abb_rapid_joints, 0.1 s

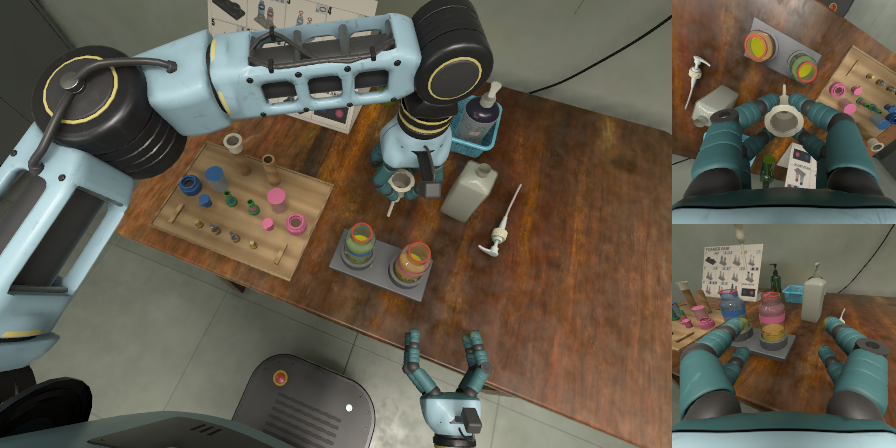R joints -65 11 2 135 -33 20 128, 324 -190 131, 94 33 -7, 33 -94 -1, 81, tips 18 -49 131, 19 49 131, -19 49 131, -19 -49 131. L joints 102 3 -90 68 101 -95 -1, 492 -39 283, -1 0 -100, -41 91 1, 8, tips 19 12 130, 19 -12 130, -19 -12 130, -19 12 130. Torso joints 678. Base. Camera 211 -41 711, 39 14 -91, 36 -93 1
T_ROB_R: MoveAbsJ [-64.6,11.1,2.4,135.2,-33.0,19.9,127.9], vmax, fine, tool0;
T_ROB_R: g_MoveTo 81.5;
T_ROB_R: Set_thumb [18.5,-48.8,131.0];
T_ROB_R: Set_index [18.6,48.8,131.4];
T_ROB_R: Set_middle [-18.6,48.8,131.3];
T_ROB_R: Set_ring [-18.6,-49.5,131.0];
T_ROB_L: MoveAbsJ [101.7,3.2,-89.9,67.8,100.7,-95.4,-0.8], vmax, fine, tool0;
T_ROB_L: g_MoveTo 7.9;
T_ROB_L: Set_thumb [19.2,11.9,130.2];
T_ROB_L: Set_index [18.6,-12.2,130.5];
T_ROB_L: Set_middle [-18.6,-11.9,130.1];
T_ROB_L: Set_ring [-18.6,11.8,130.4];
Set_torso [678.3];
Set_base [0.0,0.0,0.0];

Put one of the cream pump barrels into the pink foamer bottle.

T_ROB_R: MoveAbsJ [-64.6,11.2,2.4,135.2,-33.0,20.0,127.9], vmax, fine, tool0;
T_ROB_R: Set_thumb [18.5,-48.6,131.3];
T_ROB_R: Set_index [18.6,49.2,131.3];
T_ROB_R: Set_middle [-18.6,49.3,131.3];
T_ROB_L: MoveAbsJ [101.7,-6.3,-89.1,60.3,100.2,-95.1,5.4], vmax, fine, tool0;
T_ROB_L: g_MoveTo 0.0;
T_ROB_L: Set_thumb [19.0,8.7,129.0];
T_ROB_L: Set_index [18.6,-5.5,127.9];
T_ROB_L: Set_middle [-18.6,-6.5,128.3];
T_ROB_L: Set_ring [-18.6,5.4,127.9];
Set_base [0.0,0.1,0.0];
